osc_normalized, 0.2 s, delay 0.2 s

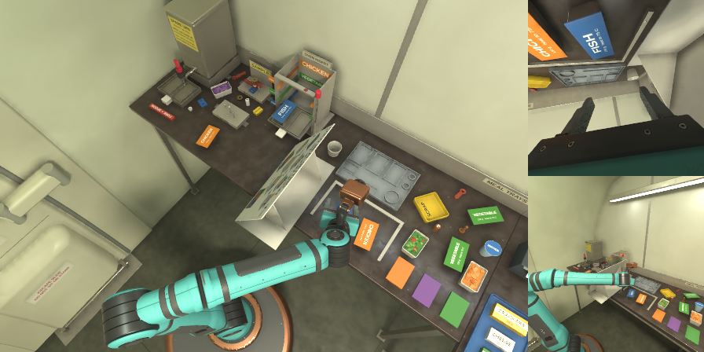R 532 -242 1034, 82 14 -56, -17 98 0, 80. Base. Camera 76 -260 2041, 39 27 -88, 46 -88 -6

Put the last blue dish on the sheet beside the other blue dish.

[-0.019, -0.025, -0.053, -0.003, 0.001, 0.015, -0.46, 0.000, 0.000, 0.000]
